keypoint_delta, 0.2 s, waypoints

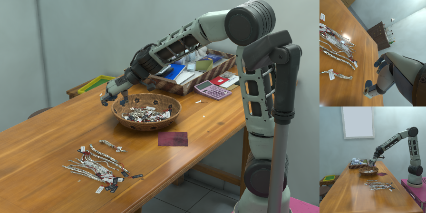R -172 791 1675, -24 93 26, -91 -11 -41, 27, tips 13 12 90, 13 67 91, 5 37 63, -8 33 56, -18 33 49. Camera 951, -1 43 90, 100 1 0

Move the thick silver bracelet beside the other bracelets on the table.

done
